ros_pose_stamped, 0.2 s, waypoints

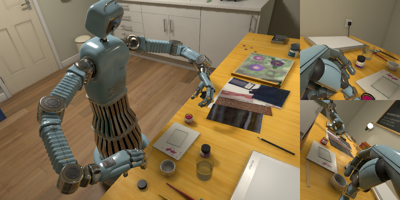R 567 -394 119, 9 23 -97, 33 91 25, 49, tips 16 56 128, 25 121 128, 7 122 127, -11 122 123, -28 125 106. L 587 111 104, -34 -67 -65, -87 50 -5, 59, tips 16 -51 128, 25 -127 128, 7 -127 128, -9 -63 72, -20 -60 62. Camera 977 -716 819, -52 60 -61, 80 59 -10
right_pose: {position: {x: 0.5673, y: -0.3944, z: 0.1187}, orientation: {x: 0.172, y: 0.977, z: 0.123, w: 0.025}}
right_gripper: {position: 0.0487}
right_thumb: {thumb_x: 0.0157, thumb_y: 0.0563, thumb_z: 0.1276}
right_index: {index_x: 0.0248, index_y: 0.1215, index_z: 0.1275}
right_middle: {middle_x: 0.0068, middle_y: 0.1216, middle_z: 0.1268}
right_ring: {ring_x: -0.0111, ring_y: 0.1219, ring_z: 0.1229}
right_little: {little_x: -0.0277, little_y: 0.1247, little_z: 0.1063}
left_pose: {position: {x: 0.5874, y: 0.1112, z: 0.1043}, orientation: {x: 0.446, y: -0.792, z: 0.230, w: 0.347}}
left_gripper: {position: 0.0593}
left_thumb: {thumb_x: 0.0158, thumb_y: -0.0514, thumb_z: 0.1277}
left_index: {index_x: 0.0253, index_y: -0.1272, index_z: 0.1279}
left_middle: {middle_x: 0.0065, middle_y: -0.1273, middle_z: 0.1276}
left_ring: {ring_x: -0.0092, ring_y: -0.0631, ring_z: 0.0715}
left_little: {little_x: -0.0203, little_y: -0.0600, little_z: 0.0624}

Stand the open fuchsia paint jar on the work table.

right_pose: {position: {x: 0.5585, y: -0.4005, z: 0.1384}, orientation: {x: 0.170, y: 0.967, z: 0.187, w: 0.033}}
right_gripper: {position: 0.0480}
right_thumb: {thumb_x: 0.0159, thumb_y: 0.0552, thumb_z: 0.1275}
right_index: {index_x: 0.0250, index_y: 0.1217, index_z: 0.1277}
right_middle: {middle_x: 0.0069, middle_y: 0.1214, middle_z: 0.1268}
right_ring: {ring_x: -0.0110, ring_y: 0.1224, ring_z: 0.1229}
right_little: {little_x: -0.0276, little_y: 0.1251, little_z: 0.1060}
left_pose: {position: {x: 0.5817, y: 0.1160, z: 0.1180}, orientation: {x: 0.440, y: -0.797, z: 0.227, w: 0.347}}
left_gripper: {position: 0.0597}
left_thumb: {thumb_x: 0.0156, thumb_y: -0.0503, thumb_z: 0.1280}
left_index: {index_x: 0.0255, index_y: -0.1274, index_z: 0.1279}
left_middle: {middle_x: 0.0065, middle_y: -0.1278, middle_z: 0.1275}
left_ring: {ring_x: -0.0093, ring_y: -0.0631, ring_z: 0.0712}
left_little: {little_x: -0.0203, little_y: -0.0610, little_z: 0.0632}
